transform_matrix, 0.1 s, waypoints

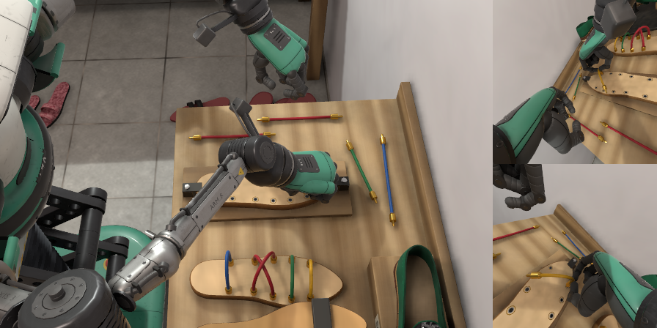R 591 -15 932, 3 4 -100, 96 29 4, 0, tips 18 37 106, 21 52 109, 6 45 63, -11 43 56, -22 42 51. L 546 153 991, 1 -1 -100, -83 55 -1, 7, tips 18 -31 106, 18 -64 108, 7 -44 74, -10 -40 66, -22 -39 59. Base. Camera 511 -521 1813, -3 54 -84, 100 0 -3
right matrix: -0.292 0.956 0.027 0.591 0.956 0.291 0.038 -0.015 0.029 0.037 -0.999 0.932; gripper: 0.000; thumb: 0.018 0.037 0.106; index: 0.021 0.052 0.109; middle: 0.006 0.045 0.063; ring: -0.011 0.043 0.056; little: -0.022 0.042 0.051
left matrix: -0.555 -0.832 0.006 0.546 -0.832 0.555 -0.005 0.153 0.001 -0.008 -1.000 0.991; gripper: 0.007; thumb: 0.018 -0.031 0.106; index: 0.018 -0.064 0.108; middle: 0.007 -0.044 0.074; ring: -0.010 -0.040 0.066; little: -0.022 -0.039 0.059
base: 0.000 0.000 0.000

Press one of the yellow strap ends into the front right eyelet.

right matrix: -0.293 0.955 0.047 0.596 0.956 0.291 0.038 -0.018 0.023 0.056 -0.998 0.931; thumb: 0.018 0.044 0.103; index: 0.021 0.045 0.104; ring: -0.010 0.043 0.055
left matrix: -0.549 -0.836 0.007 0.545 -0.836 0.549 -0.009 0.153 0.003 -0.010 -1.000 0.991; gripper: 0.009; thumb: 0.018 -0.030 0.106; index: 0.018 -0.063 0.108; middle: 0.007 -0.043 0.073
